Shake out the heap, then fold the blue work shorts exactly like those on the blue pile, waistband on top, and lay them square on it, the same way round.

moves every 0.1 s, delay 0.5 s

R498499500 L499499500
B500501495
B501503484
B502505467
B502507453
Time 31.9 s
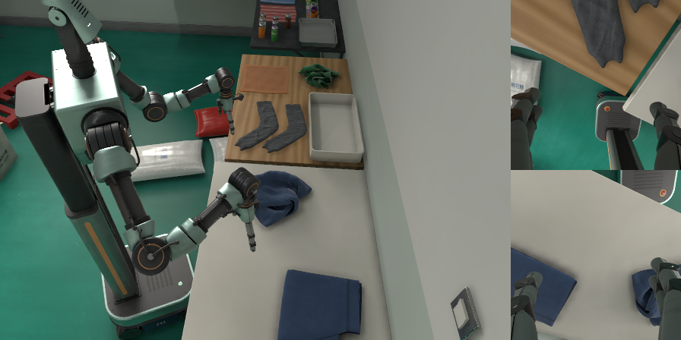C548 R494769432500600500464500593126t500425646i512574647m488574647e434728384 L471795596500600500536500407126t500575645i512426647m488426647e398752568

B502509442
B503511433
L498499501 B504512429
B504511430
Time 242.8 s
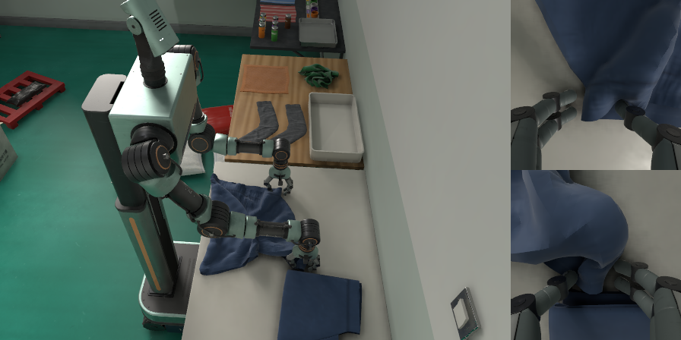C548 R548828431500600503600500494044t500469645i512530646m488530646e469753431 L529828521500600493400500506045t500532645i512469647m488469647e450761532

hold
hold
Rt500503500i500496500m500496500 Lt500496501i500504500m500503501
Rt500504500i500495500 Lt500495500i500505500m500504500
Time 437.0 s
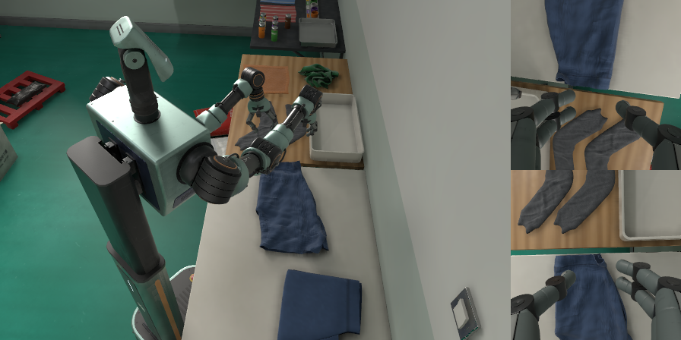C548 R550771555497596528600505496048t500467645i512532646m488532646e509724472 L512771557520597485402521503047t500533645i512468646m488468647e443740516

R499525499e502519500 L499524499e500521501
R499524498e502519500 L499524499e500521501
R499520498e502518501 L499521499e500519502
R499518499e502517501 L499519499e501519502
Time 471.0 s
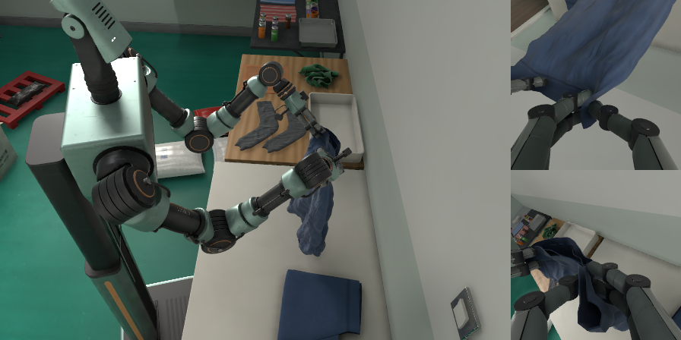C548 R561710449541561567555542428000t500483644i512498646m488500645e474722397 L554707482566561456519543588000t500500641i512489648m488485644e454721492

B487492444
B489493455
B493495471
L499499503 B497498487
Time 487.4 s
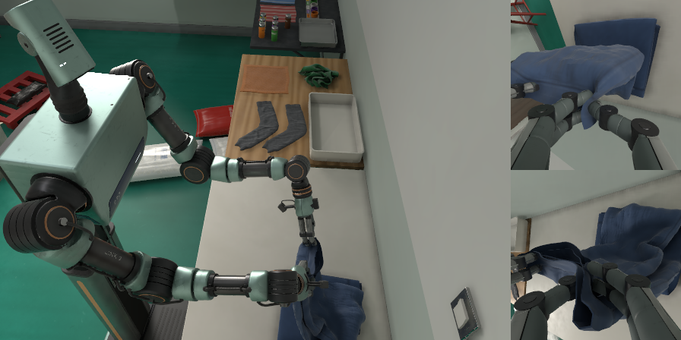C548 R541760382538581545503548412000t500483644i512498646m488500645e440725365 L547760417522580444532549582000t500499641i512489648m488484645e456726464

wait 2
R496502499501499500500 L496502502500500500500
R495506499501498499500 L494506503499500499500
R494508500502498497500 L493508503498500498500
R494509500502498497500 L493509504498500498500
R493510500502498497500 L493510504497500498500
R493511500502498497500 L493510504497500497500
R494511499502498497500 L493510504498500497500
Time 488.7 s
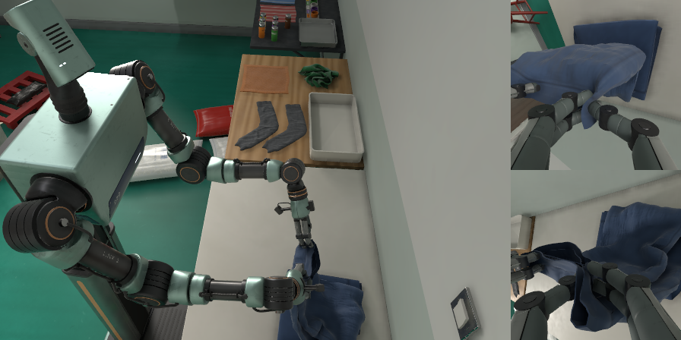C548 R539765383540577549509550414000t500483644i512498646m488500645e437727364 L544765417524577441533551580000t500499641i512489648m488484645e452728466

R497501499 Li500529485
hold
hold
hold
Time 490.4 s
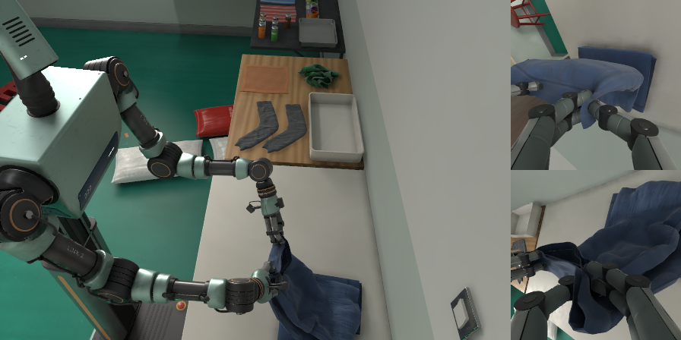C548 R517769388543573553516552416000t500483644i512498646m488500645e415729366 L521769423528573437537552577000t500499642i512488648m488484645e429731473

hold
hold
hold
R502501498
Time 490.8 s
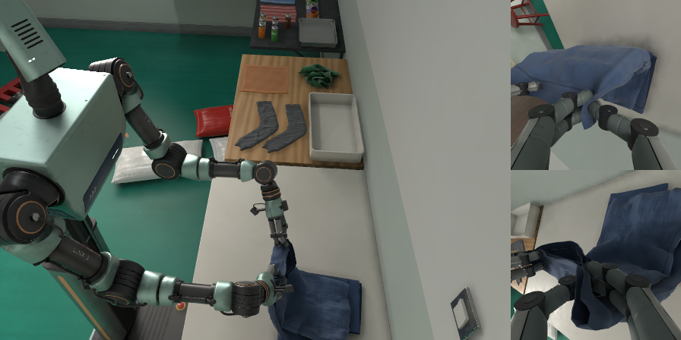C548 R522772387542573554515553417000t500483644i512498646m488500645e416729366 L527772422526574438536553577000t500499642i512488648m488484645e430730473

R500499500 L500499500500500500500
hold
hold
hold
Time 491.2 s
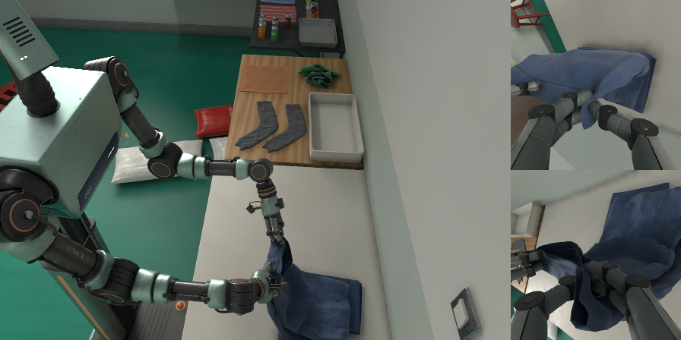C548 R519770388543573554515553416000t500483644i512498646m488500645e415729366 L523770423527573437536552577000t500499642i512488648m488484645e429731473

hold
hold
hold
hold
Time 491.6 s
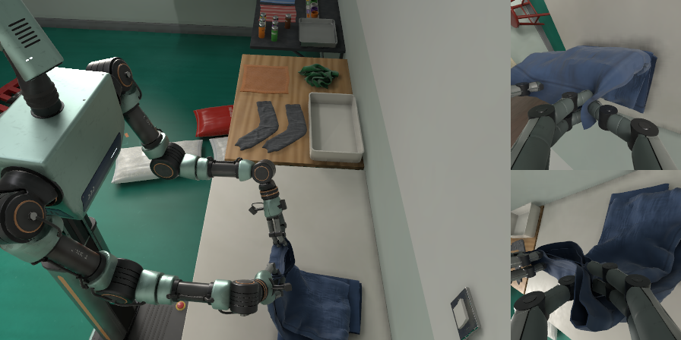C548 R521771387542573554515553416000t500483644i512498646m488500645e416729366 L525770422527573437536552577000t500499642i512488648m488484645e430731473

B499500500
B493500500
B481500500
B472500500
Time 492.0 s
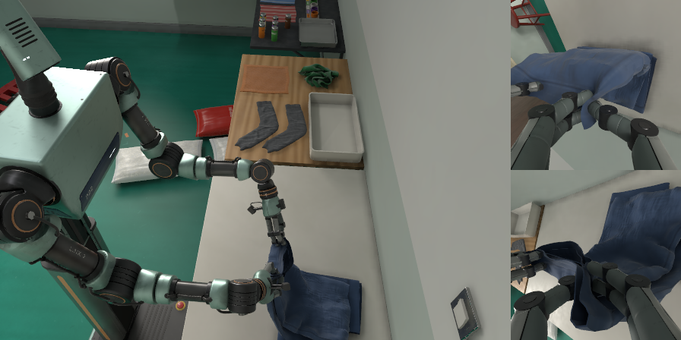C548 R520770388542573554515553416000t500483644i512498646m488500645e416729366 L524770422527573437536552577000t500499642i512488648m488484645e430731473

B474500500
B486500500
hold
L508504499
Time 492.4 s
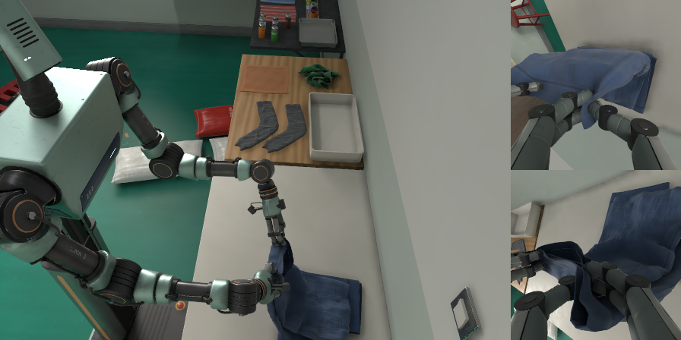C548 R519771388542573554515553416000t500483644i512498646m488500645e415729366 L524771422527573438536553577000t500499642i512488648m488484645e429731473

hold
hold
R494496500
hold
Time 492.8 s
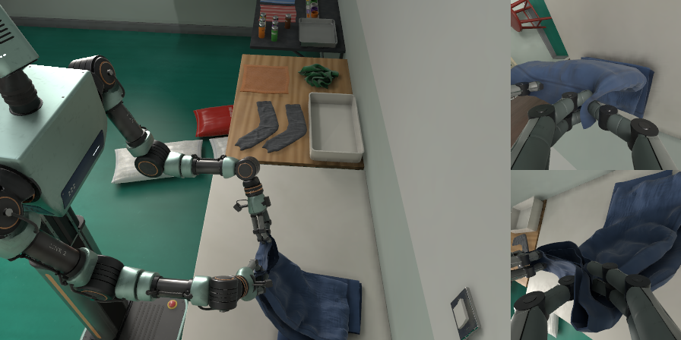C548 R507769390543573554515553416000t500483644i512498646m488500645e405729368 L511769424528573437537552577000t500499642i512488648m488484645e419731474

hold
hold
hold
hold
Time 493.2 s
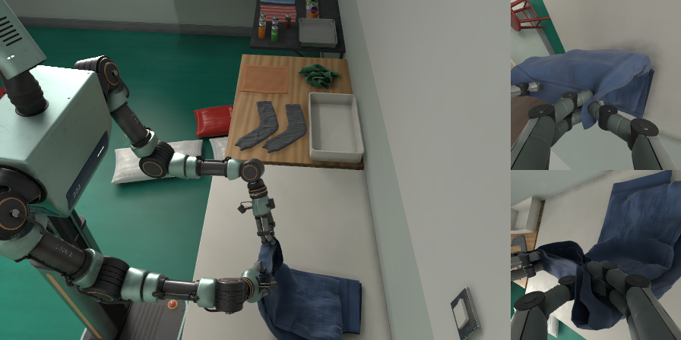C548 R512772389542573554515553416000t500483644i512498646m488500645e406729368 L516771424527573438536553577000t500499642i512488648m488484645e420731474

R499499500 L499499500
hold
hold
hold
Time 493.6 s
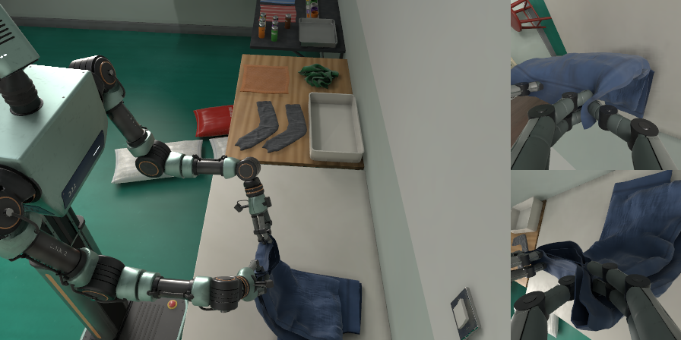C548 R509770389543573554515553416000t500483644i512498646m488500645e405729368 L513770424527573437536552577000t500499642i512488648m488484645e419731474

hold
hold
hold
hold
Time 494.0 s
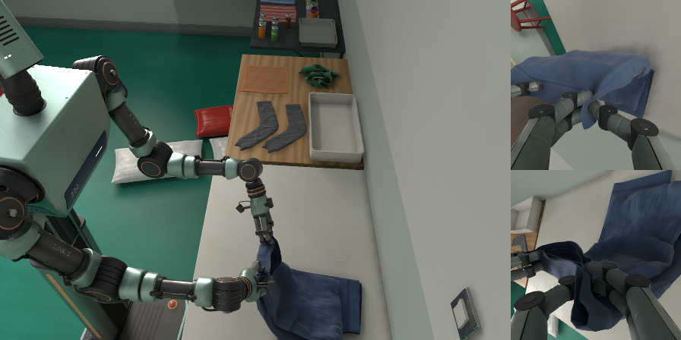C548 R510771389542573554515553416000t500483644i512498646m488500645e405729368 L514770424527573438536552577000t500499642i512488648m488484645e419731474

hold
B505500500
B516500500
B529501500
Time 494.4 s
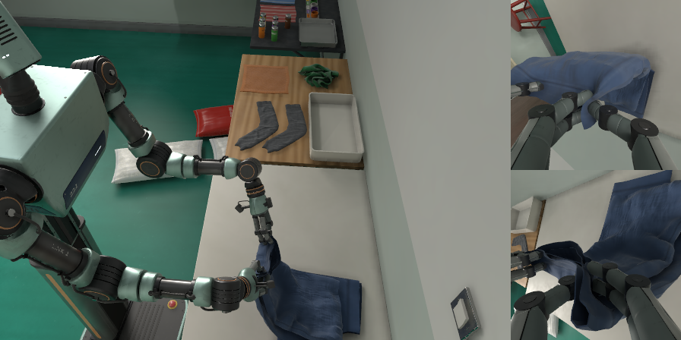C548 R510771389542573554515553416000t500483644i512498646m488500645e405729368 L514770424527573438536552577000t500499642i512488648m488484645e419731474

B541501500
B549501500
B551501500
B548501500
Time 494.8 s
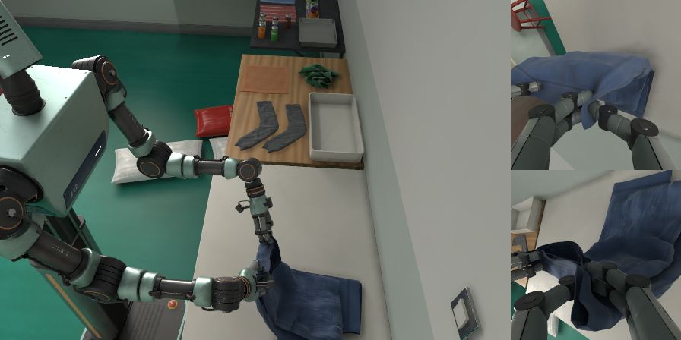C548 R510770389543573554515553416000t500483644i512498646m488500645e406729368 L514770424527573437536552577000t500499642i512488648m488484645e420731474

B539501500
B528501500
B514500500
hold
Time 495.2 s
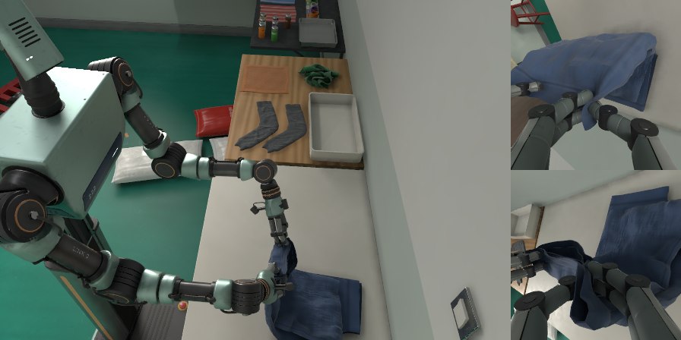C548 R525770387542573554515553416000t500483644i512498646m488500645e422729365 L530770422527573437536552577000t500499642i512488648m488484645e436731472

hold
hold
hold
hold
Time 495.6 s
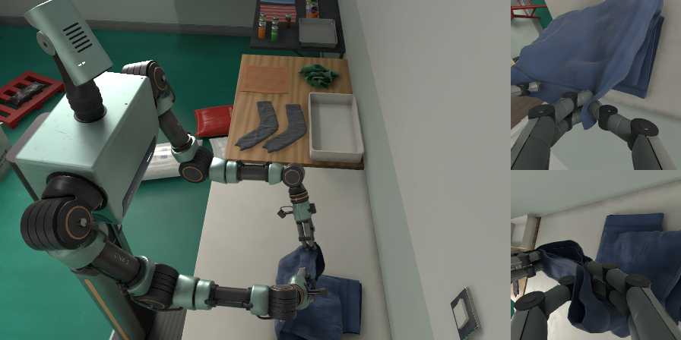C548 R545771384542573554515553416000t500483644i512498646m488500645e439729363 L549771419527573438536553577000t500499642i512488648m488484645e453731469

hold
hold
hold
hold
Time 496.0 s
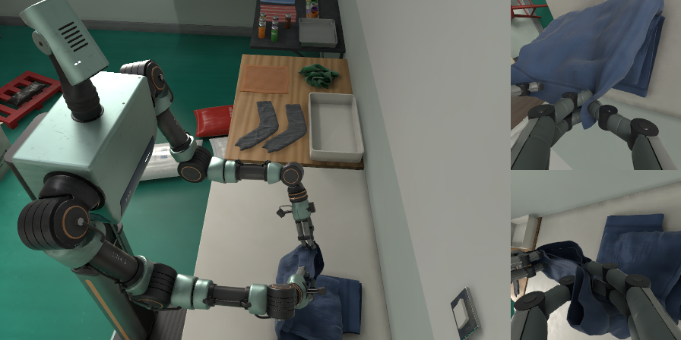C548 R543770384543573554515553416000t500483644i512498646m488500645e439729363 L547770419527573437536552577000t500499642i512488648m488484645e453731469

hold
hold
hold
L500499500 B505500500
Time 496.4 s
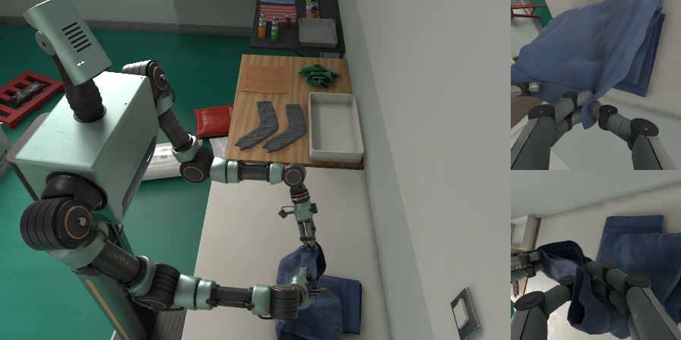C548 R545771384542573554515553416000t500483644i512498646m488500645e440729363 L549771419527573437536553577000t500499642i512488648m488484645e454731469

B516500500
B527500500
B530500500
B522500500
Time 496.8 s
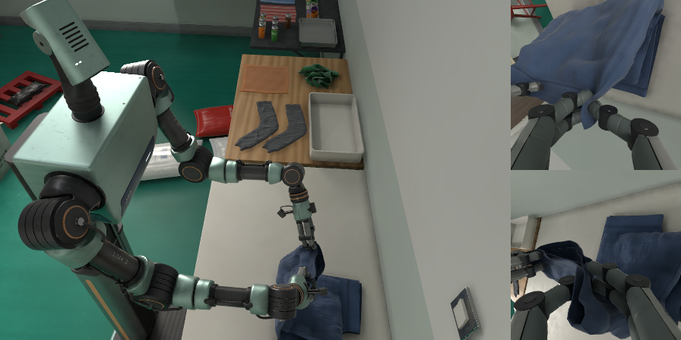C548 R544770384542573554515553416000t500483644i512498646m488500645e440729363 L548770419527573438536552577000t500499642i512488648m488484645e454731469

hold
hold
hold
R493494501 L493494501 B500500500
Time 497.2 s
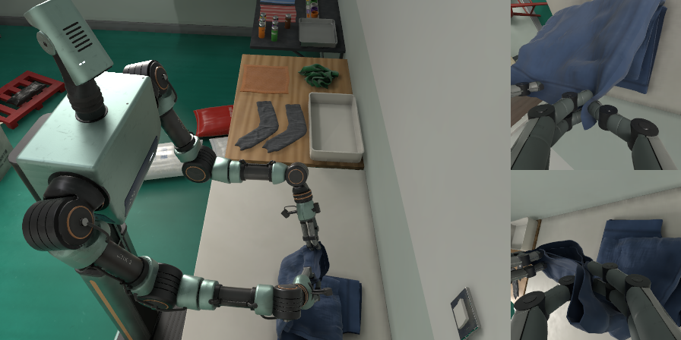C548 R549770384543573554515553416000t500483644i512498646m488500645e446729362 L553770418528573437536552577000t500499642i512488648m488484645e460731468

hold
hold
hold
Re500503500 Le500503500
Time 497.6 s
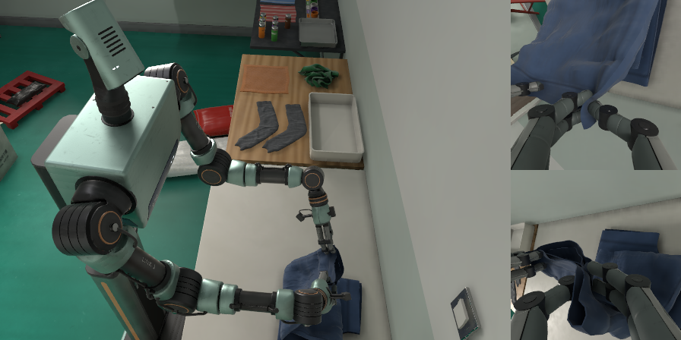C548 R558772382542573554515553416000t500483644i512498646m488500645e451729361 L562771417527573438536553577000t500499642i512488648m488484645e465731467

Re500506500 Le500506500
Re501508500 Le501508500
Re503508500 Le503508500
Re504509500 Le504509499
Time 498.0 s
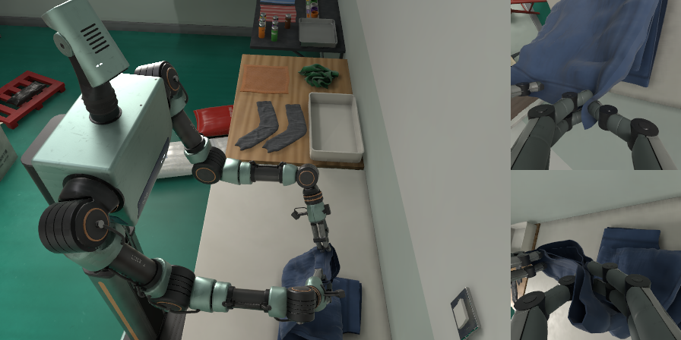C548 R556770382542573554515553416000t500483644i512498646m488500645e452729361 L560770417527573438536552577000t500499642i512488648m488484645e466730467

R502499499e504511500 L502499500e504511499
Re503513500 Le504513499
Re503515500 Le503515499
Re504515500 Le504516499
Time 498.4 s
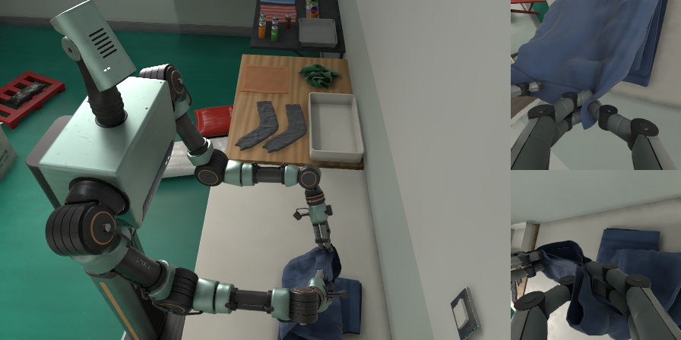C548 R556770382542573554515553416000t500483644i512498646m488500645e452731361 L560770417527573438536552577000t500499642i512488648m488484645e466733467

Re505516500 Le505517499
Re506517500 Le506517499
Re506517500 Le507517499
Re506517500 Le507517499
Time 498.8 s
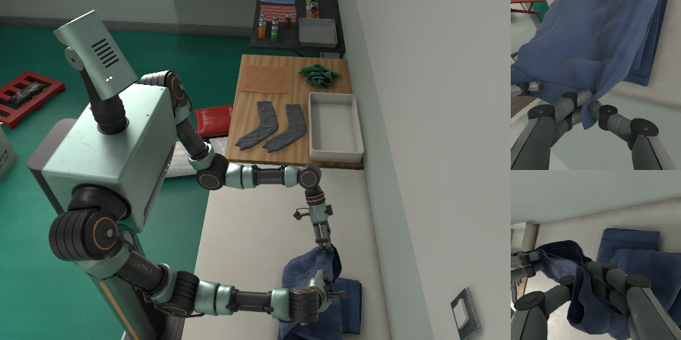C548 R557771382542573554515553416000t500483644i512498646m488500645e453736361 L561770417527573438536552577000t500499642i512488648m488484645e467738467

R499498500e506517500 Le507517499
Re507517500 Le507517498
Re507516499 Le508516498
Re508516499 Le508516498
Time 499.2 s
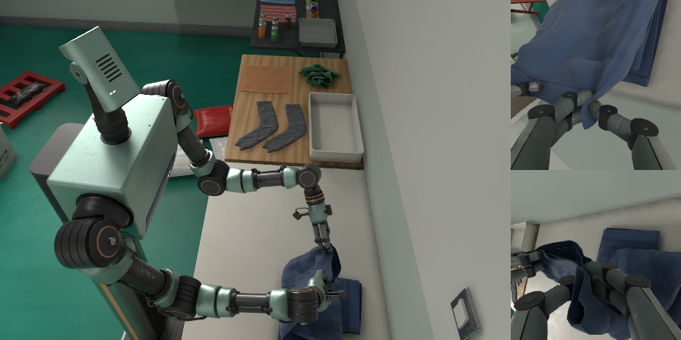C548 R556770382542573554515553416000t500483644i512498646m488500645e454744362 L561770417527573438536552577000t500499642i512488648m488484645e468745466

Re508516499 Le509516498
Re508516499 Le509516498
Re509515499 Le509515498
Re509515499 Le509515498
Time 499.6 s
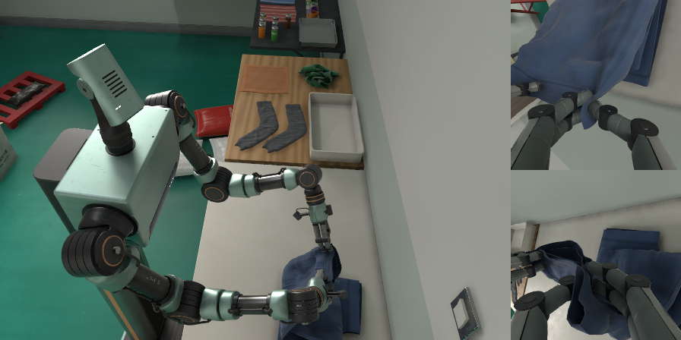C548 R556770382542573554515553416000t500483644i512498646m488500645e456751362 L561770417527573438536552577000t500499642i512488648m488484645e470753466

Re509515499 Le510515498
R499499500e509515498 Le510515498
Re510515498 Le510515498
Re510514498 Le511514498
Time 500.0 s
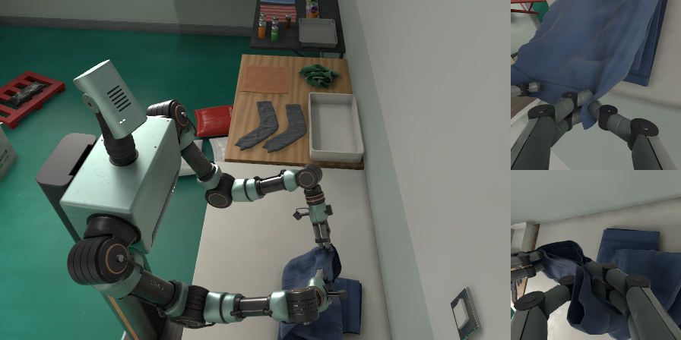C548 R556770382543573554515553416000t500483644i512498646m488500645e459758362 L561770417527573438536552577000t500499642i512488648m488484645e473760465

Re510514498 Le511514498
Re509512498 Le510512499
Re507509498 L499499500e508509499
Re506507498 Le506507499
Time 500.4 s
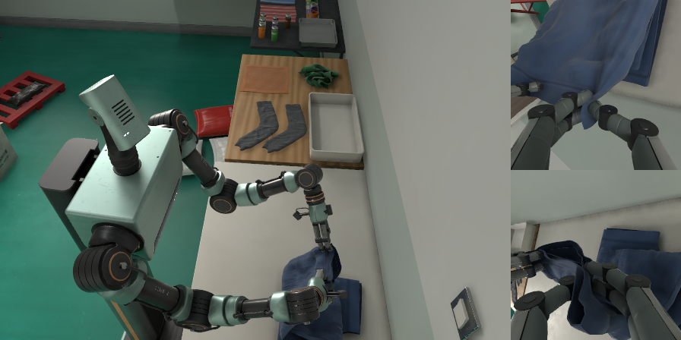C548 R556770382542573554515553416000t500483644i512498646m488500645e462765362 L561770417527573438536552577000t500499642i512488648m488484645e477767464

Re505505498 Le505505500
Re504504499 Le504504500
R499500500
L499500501
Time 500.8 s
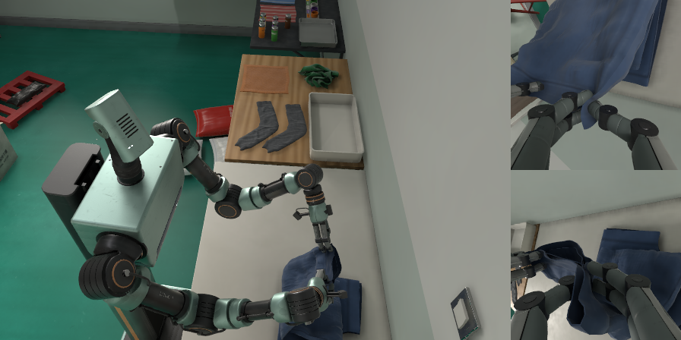C548 R556770382542573554515553416000t500483644i512498646m488500645e466771362 L561770417527573438536552577000t500499642i512488648m488484645e481773463

Re502501499 Le502501500
hold
hold
hold
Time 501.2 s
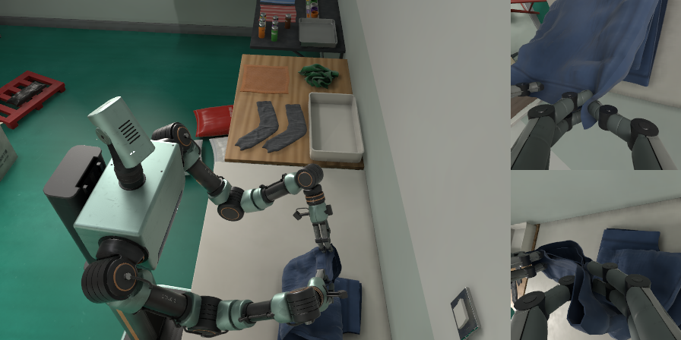C548 R556770382542573554515553416000t500483644i512498646m488500645e468774362 L561770417527573438536552577000t500499642i512488648m488484645e483776463

hold
hold
hold
hold
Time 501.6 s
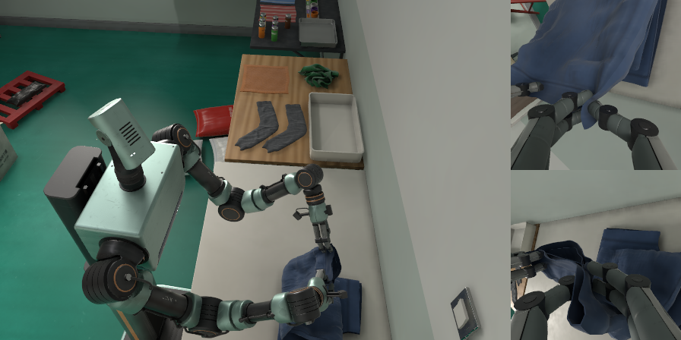C548 R556770382542573554515553416000t500483644i512498646m488500645e468775362 L561770417527573438536552577000t500499642i512488648m488484645e483777463

hold
hold
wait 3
R504503499499501500500 L504503499501500500500
R509508498498502501500 L510508498502499500500
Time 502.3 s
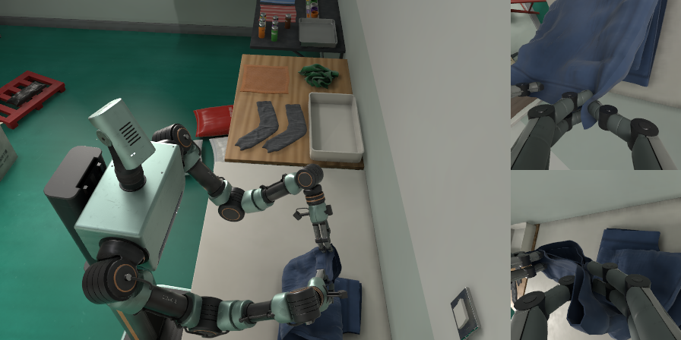C548 R556770382542573554515553416000t500483644i512498646m488500645e468775362 L561770417527573438536552577000t500499642i512488648m488484645e483777463

R512511498497502501500 L513511498503498500500
R512511498497502501500 L513512498503499500500
R512512498497502500500 L513512498504499499500
R513513498496503500500 L513513497504498499500
R513514498496503501500 L514514497504498499500
R513515498496503501500 L514516498504499500500
